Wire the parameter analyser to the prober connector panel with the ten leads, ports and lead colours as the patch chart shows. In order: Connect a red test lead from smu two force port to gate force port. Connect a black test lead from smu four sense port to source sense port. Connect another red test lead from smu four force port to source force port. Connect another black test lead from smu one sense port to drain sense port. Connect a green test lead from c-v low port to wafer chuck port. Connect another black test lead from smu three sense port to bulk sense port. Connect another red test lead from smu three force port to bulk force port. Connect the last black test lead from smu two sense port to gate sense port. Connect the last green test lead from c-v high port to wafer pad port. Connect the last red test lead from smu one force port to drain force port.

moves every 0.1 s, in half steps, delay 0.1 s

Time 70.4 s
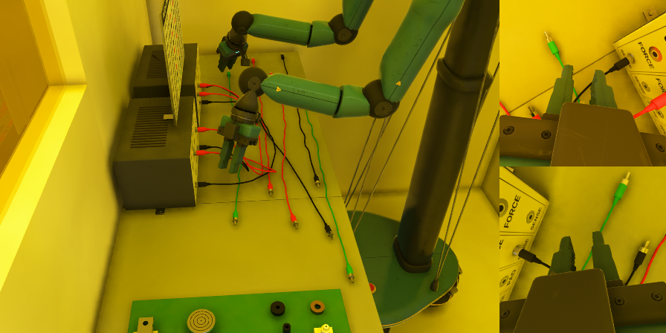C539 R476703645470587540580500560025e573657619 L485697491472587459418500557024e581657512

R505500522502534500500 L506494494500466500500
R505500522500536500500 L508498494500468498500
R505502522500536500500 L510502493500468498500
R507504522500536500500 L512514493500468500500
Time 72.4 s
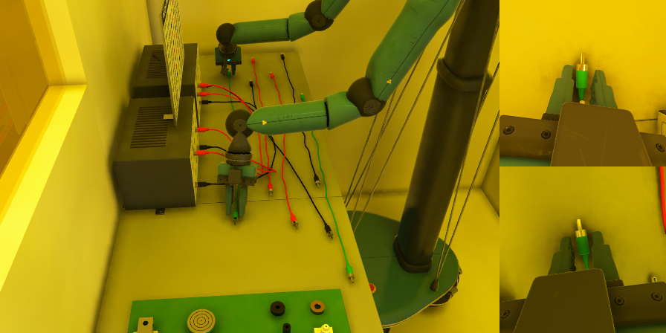C539 R478721670497587550600500507025e555648627 L490721474493587451401500514024e572654508

hold
hold
hold
R500500500500500500482 L502500500500500500482
hold
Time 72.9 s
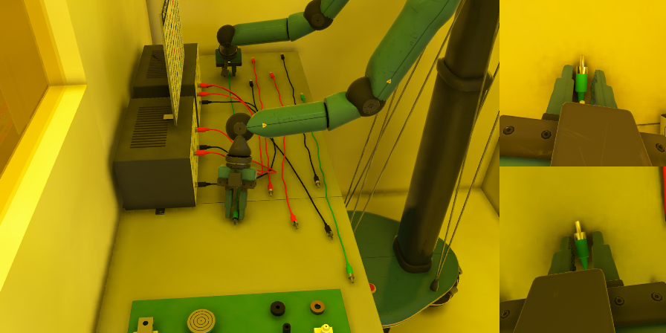C539 R478723671496587550600500507025e555648627 L490723473492587451401500514024e572654508

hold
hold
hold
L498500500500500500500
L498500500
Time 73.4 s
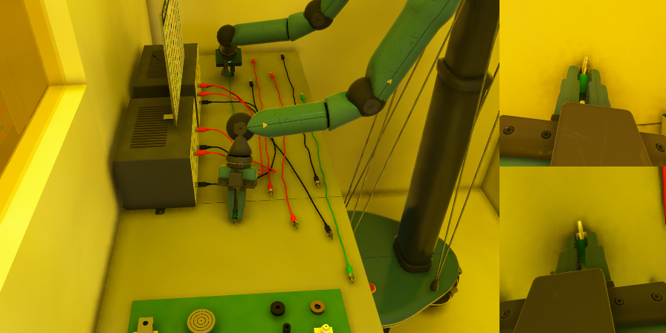C539 R478723671496587550600500507013e555648627 L490723473493587451401500514013e572654508

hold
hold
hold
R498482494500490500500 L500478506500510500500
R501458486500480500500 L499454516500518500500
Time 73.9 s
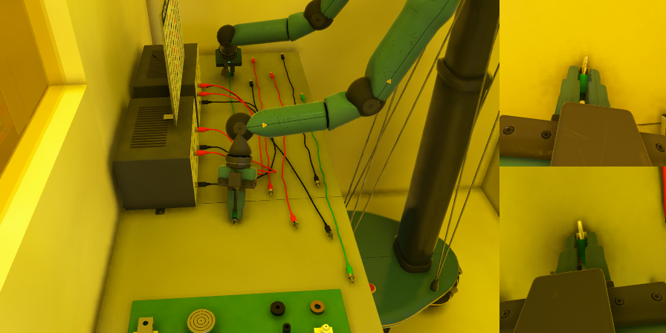C539 R478723671496587550600500507013e555648627 L490723473493587451401500514012e572654508

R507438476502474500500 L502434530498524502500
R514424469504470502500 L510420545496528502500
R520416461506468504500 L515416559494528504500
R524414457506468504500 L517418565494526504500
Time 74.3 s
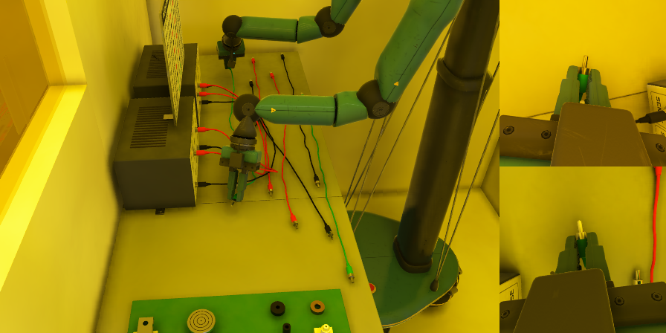C539 R479710666486586549596501526013e566654624 L490709480483586452405499532014e580657510

R524414455508470504500 L517418567494526504500
R522416453508470504500 L514418569494526504500
R522416453508468502500 L514420569494524504500
R522416453508468504500 L516420569492524504500
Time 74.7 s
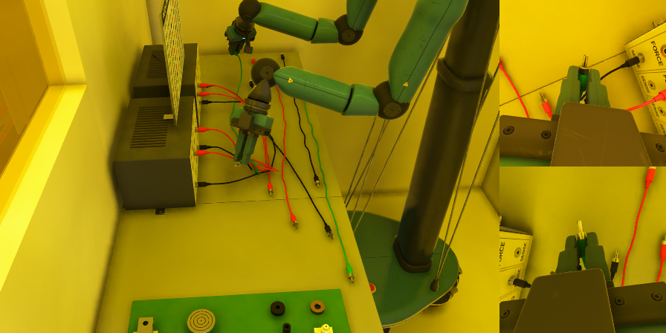C539 R484693657472583549589502546013e579659620 L494693493472583452413498549013e589659513

R524414453508470504500 L516418569492526506500
R525416451506470504500 L516418571494526506500
R521422451506468504500 L514422573494528504500
R515432451506466502500 L510428577494530502500
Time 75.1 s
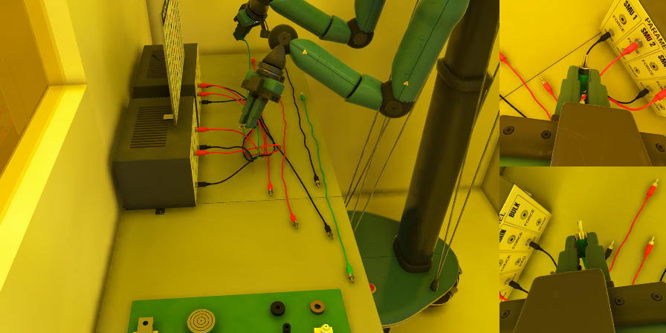C539 R490672645457579544573502568013e587660618 L498672510458579455426498567012e592660516

R503452450504466500500 L498450580496532500500
R492474454502466498500 L486480581498534498500
R482496455500464496500 L470520577500536496500
R474514457498464494500 L460556566502534492500
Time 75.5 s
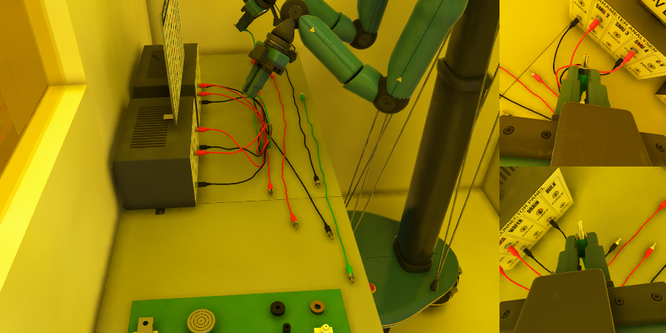C539 R491661634446577534553500585013e589661618 L498662528447577464444500583012e590659520

R466532460498466492500 L455576556505532490500
R462546462499468490500 L451586548505530490500
R458558464497468490500 L452590544505528490500
R456564464495466490500 L454590542507526490500
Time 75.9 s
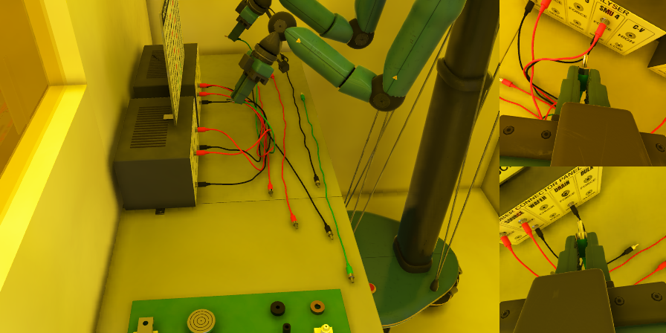C539 R484668625444581519529498596013e586660617 L488677541446581479466502594012e587658521

R454566468497468490500 L454588540507524490500
R454568470497470490500 L454588536504524492500
R455570478496476492500 L453584524504520494500
R457568486498482496500 L453578512502514496500
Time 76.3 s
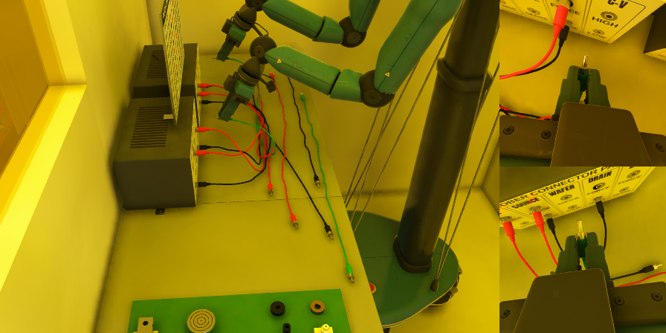C539 R474682617448586503504499600013e579659618 L478697550449586491485501599012e581656523

R464558492500488500500 L460564504502510500500
R474544497500494500500 L470546498502508500500
R486522501500498500500 L484524497
L496506498
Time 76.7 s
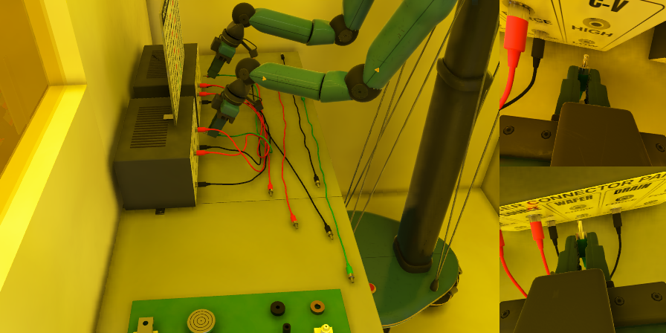C539 R465696615450587497494500600013e574657618 L469711551451587497494500600012e573653525

R502500500
hold
hold
hold
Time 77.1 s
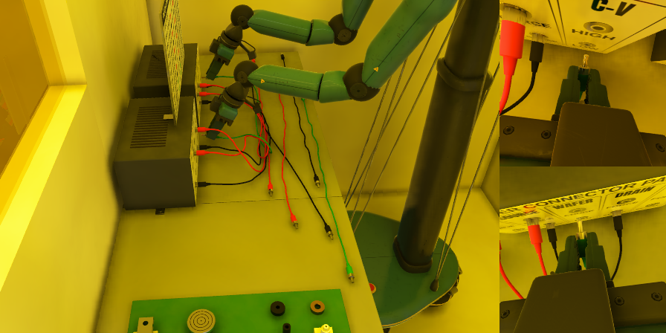C539 R465696615450587497494500600013e573657618 L469712551450587497494500600012e572653525

hold
R494498500 L490500499
R486498499 L482500497
R482500499 L482500497
